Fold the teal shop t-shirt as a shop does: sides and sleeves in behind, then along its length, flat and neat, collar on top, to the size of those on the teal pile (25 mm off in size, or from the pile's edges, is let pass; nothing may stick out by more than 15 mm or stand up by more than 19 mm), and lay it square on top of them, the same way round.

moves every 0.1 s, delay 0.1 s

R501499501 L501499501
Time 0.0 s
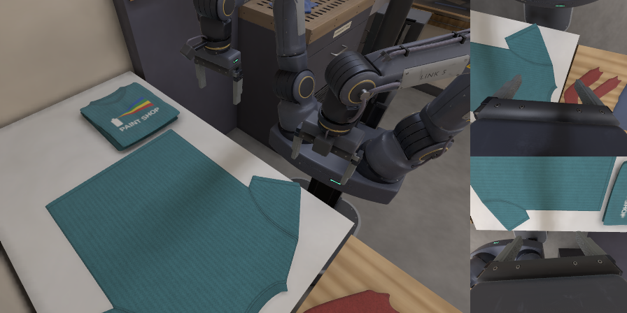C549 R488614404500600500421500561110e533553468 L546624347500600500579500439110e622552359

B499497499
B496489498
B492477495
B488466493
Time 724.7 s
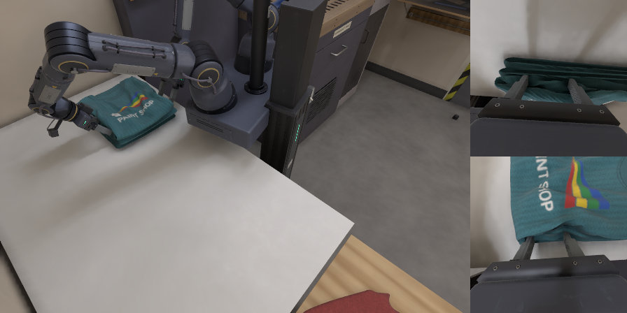C549 R425680483463584460427500569060e462557529 L375680443538584539428500569083e406578398

R507498506 L496498495
R507498507 L496496494500500501500
R507497506501500500500 L497495494
R507496506 L496495495
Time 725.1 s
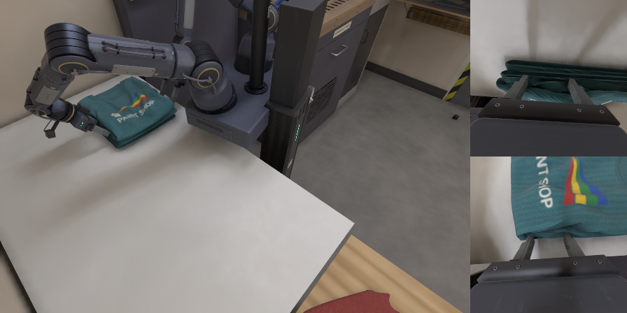C549 R427679485463584460427500569060e463556531 L373679441537584539428500569083e406578398

R506494505501500500500 L496494496499500501500
R505493505501501499500 L497493497498500502497
R504491506503500497500 L498490497497500503497
R502489506505500496497 L497489498495500504496
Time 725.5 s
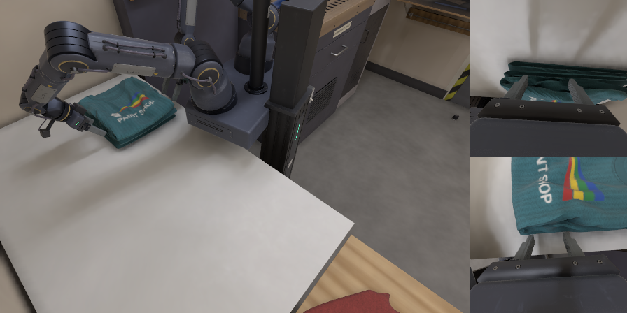C549 R429677488463585462428500569060e465553531 L370677439536585538428500569083e407577398

R500487508507500494500 L496486498493500507500
R499486508508500492496 L496485498492500508496
R499485508508500492500 L497485498492500508500
R498487507508500493500 L498487499492500507496
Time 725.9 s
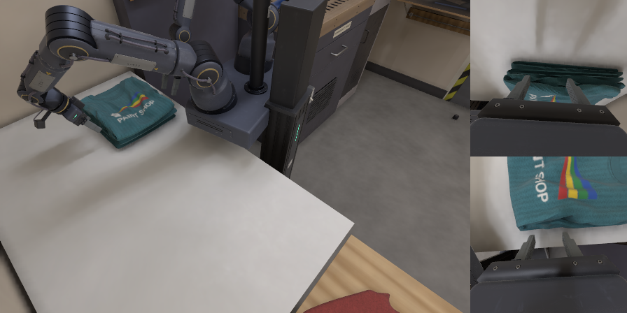C549 R429672491471591470428500569056e471548532 L369672438528591530428499569075e410569400

R497488506507500494500 L500488501493500507500
R495490504507500494500 L502489502493500507496
R494490502507500494500 L503489503493500506500
R493490500506500494497 L504490504493500506496
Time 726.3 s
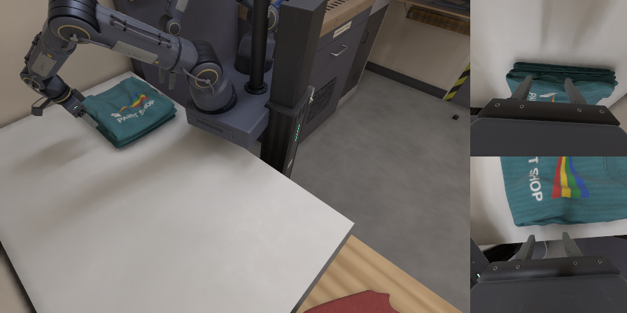C549 R427667493481596480428500569056e474545532 L368667438518596520428499569067e414561404

R492491499506500494500 L505491506494500506500
R491492498506500495500 L506491508494500505496
R490492497506500495496 L507492507494500505500
R490493496506500495500 L507492508494500505496
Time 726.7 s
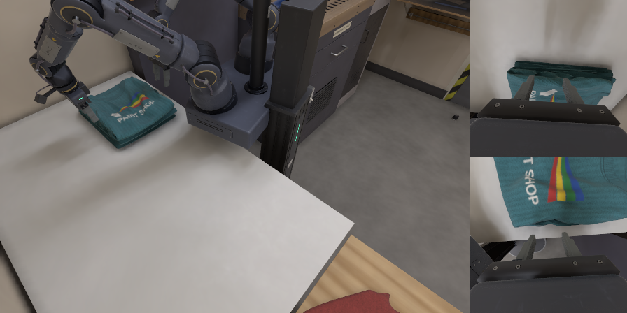C549 R424663493490599489428500569053e472546529 L370663440510599511427500569059e418554408

R490494496505500496500 L508493508495500505500
R491495496504500496500 L508494508496500505496
R492495497504500497500 L508495507497500504500
R493496497503500497500 L506496506497500503500
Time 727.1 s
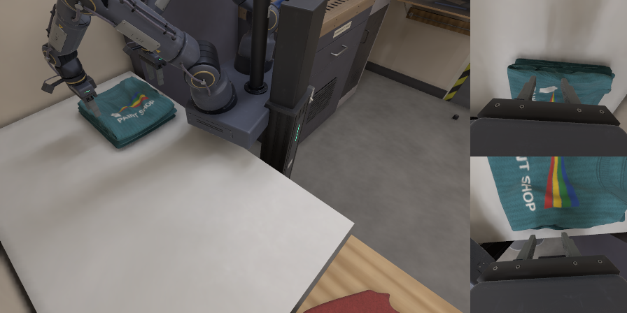C549 R419661491497600497428500569052e469549524 L372661444502600504427499569051e421549412

R496497498 L504497504
hold
hold
hold
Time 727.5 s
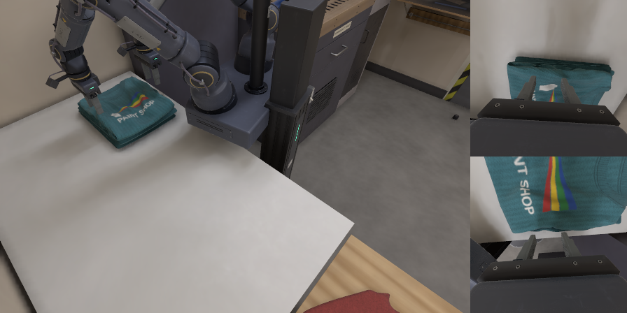C549 R417660490500600499428500569052e468550523 L374660445500600501427499569051e422548413

R498500503 L498499503499500500500
R495500506 L495499506
R492500509501500500500 L492499509
R491499510 L491500511
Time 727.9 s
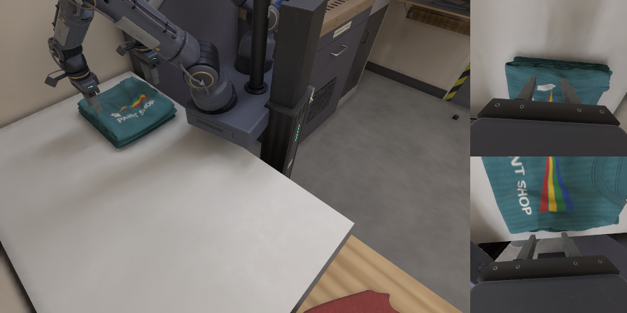C549 R415660492500600499427500569052e467551523 L372660447500600500427500569051e421548414

R489499512 L490499512
R488499513 L489499512
R488499513 L488499513
R489499513 L488499513
